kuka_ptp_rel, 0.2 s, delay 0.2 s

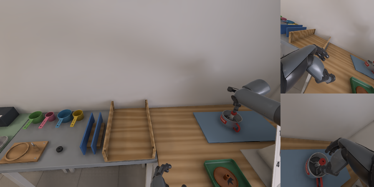R joints 67 57 -78 51 65 -47 55, 757 -489 144, 2 0 -100, 85 -53 1, 49, tips 17 14 123, 26 79 125, 6 81 125, -13 40 62. L joints 6 21 -83 115 -57 -81 152, 356 -98 114, 57 -65 -50, -75 -66 1, 62, tips 17 -8 123, 27 -86 125, 6 -86 124, -13 -40 67. Torso joints 720. Base. Camera 138 9 651, 81 8 -59, 10 -99 0

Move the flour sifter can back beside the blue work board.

R: PTP_REL {A1 2.03, A2 3.95, A3 -0.98, A4 7.58, A5 0.17, A6 -3.23, A7 3.42}
R: GRIP(62.5)
L: PTP_REL {A1 0.04, A2 -0.05, A3 0.08, A4 0.02, A5 0.12, A6 0.00, A7 -0.10}
L: GRIP(61.9)
